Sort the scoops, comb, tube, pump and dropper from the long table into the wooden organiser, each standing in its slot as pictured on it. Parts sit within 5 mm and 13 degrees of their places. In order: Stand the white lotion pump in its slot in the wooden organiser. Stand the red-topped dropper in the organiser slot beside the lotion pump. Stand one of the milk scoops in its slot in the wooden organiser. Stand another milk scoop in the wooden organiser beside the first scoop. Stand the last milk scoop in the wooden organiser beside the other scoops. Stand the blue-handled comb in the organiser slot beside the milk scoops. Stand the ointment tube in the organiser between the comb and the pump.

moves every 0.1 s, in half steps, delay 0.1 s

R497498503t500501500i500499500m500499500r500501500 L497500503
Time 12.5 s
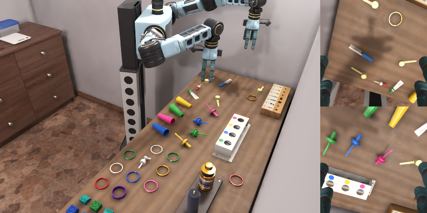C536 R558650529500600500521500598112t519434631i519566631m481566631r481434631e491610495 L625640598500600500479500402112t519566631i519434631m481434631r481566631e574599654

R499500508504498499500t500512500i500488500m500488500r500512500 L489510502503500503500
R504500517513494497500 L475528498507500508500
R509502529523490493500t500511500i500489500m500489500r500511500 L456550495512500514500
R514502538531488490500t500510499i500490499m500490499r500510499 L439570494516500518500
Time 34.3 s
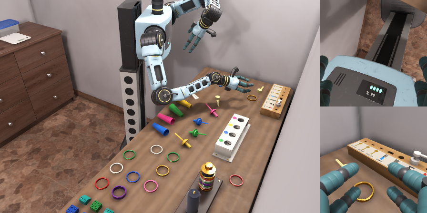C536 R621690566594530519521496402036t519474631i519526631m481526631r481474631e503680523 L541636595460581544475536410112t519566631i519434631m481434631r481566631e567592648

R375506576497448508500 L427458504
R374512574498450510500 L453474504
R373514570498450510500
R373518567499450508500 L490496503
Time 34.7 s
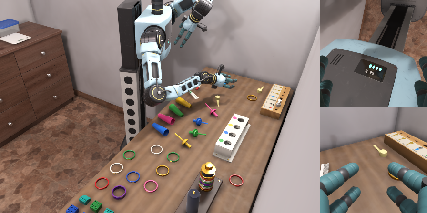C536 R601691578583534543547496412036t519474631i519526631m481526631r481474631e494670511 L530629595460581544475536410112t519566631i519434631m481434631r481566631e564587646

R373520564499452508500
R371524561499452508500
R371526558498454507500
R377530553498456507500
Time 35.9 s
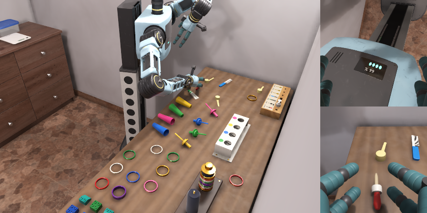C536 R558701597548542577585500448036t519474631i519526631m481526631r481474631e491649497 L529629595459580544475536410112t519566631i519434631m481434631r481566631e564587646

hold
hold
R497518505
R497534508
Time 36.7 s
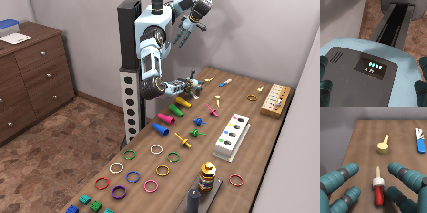C536 R558708598547542578585500448036t519474631i519526631m481526631r481474631e492652499 L529629595459580544475536410112t519566631i519434631m481434631r481566631e564587646

R498516501
hold
R498502501
Rt500507500i500494500m500494500r500506500
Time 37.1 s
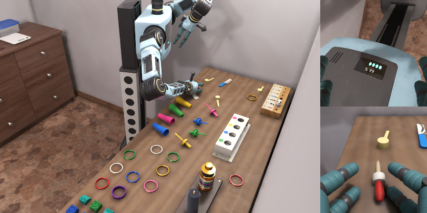C536 R558711598547542578585500448036t519474631i519526631m481526631r481474631e492654500 L529629595459580544475536410112t519566631i519434631m481434631r481566631e564587646

Rt500513500i500488500m500488500r500512500
Rt500513500i500488500m500488500r500512500
Ri500488500m500488500r500512500
Rt500504498i500494498m500494498r500506498
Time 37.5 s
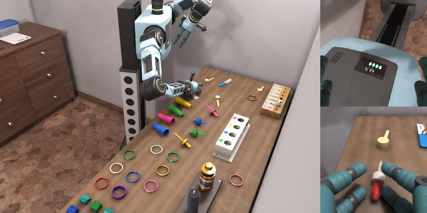C536 R558711598547542577585500448017t519484631i519518631m481518631r481482631e492654500 L529629595459580544475536410112t519566631i519434631m481434631r481566631e564587646

Rt500503500i500496500m500496500r500504500
Rt500503499i500497498m500496498r500503498
Rt500505498i500493497m500492497r500508497
Rt500504498
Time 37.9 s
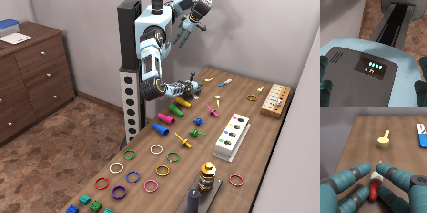C536 R558711598547542577585500448005t519489631i519510630m481513631r481487631e492654500 L529629595459580544475536410112t519566631i519434631m481434631r481566631e564587646

Rt500504499m500492497
Rt500502500m500492497
hold
Rt500499501i500501501m500495499r500504499
R500494503t500499500
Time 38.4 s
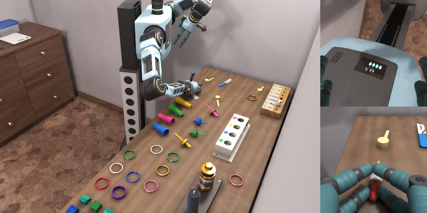C536 R558711598547542577585500448000t519493630i519507628m481513631r481488630e492654500 L529629595459580544475536410112t519566631i519434631m481434631r481566631e564587646

R500488503t500500499i500499500m500493498r500506498
R500478503t500502499i500497499m500492497r500508498
R497470503r500508497
R497460503
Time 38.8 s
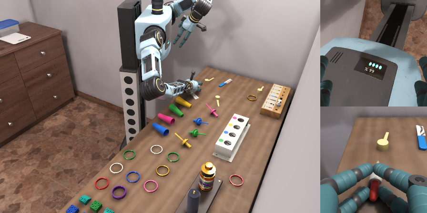C536 R558710598547542577585500448000t519492629i519507629m481512631r481488631e492653499 L529629595459580544475536410112t519566631i519434631m481434631r481566631e564587646

R497454503
R498454504t500499501i500501501m500495498r500504499
R498462504i500501500
R500474503t500501500i500499500m500493497r500506498
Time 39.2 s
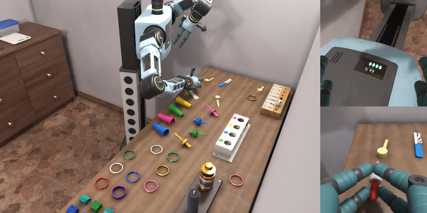C536 R558702598547543577585500448000t519492630i519507629m481513631r481488631e491650498 L529629595459580544475536410112t519566631i519434631m481434631r481566631e564587646

Rt500498501i500503502m500497500r500502500
hold
Rr500503500
Rm500496499
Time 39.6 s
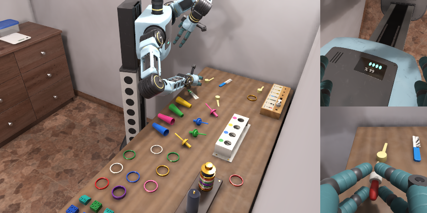C536 R558700598547542577585500448003t519490631i519509631m481513632r481487631e491649497 L529629595459580544475536410112t519566631i519434631m481434631r481566631e564587646

Ri500501500m500495498r500504499
Rr500505499
Rm500494498
R498502504m500494498
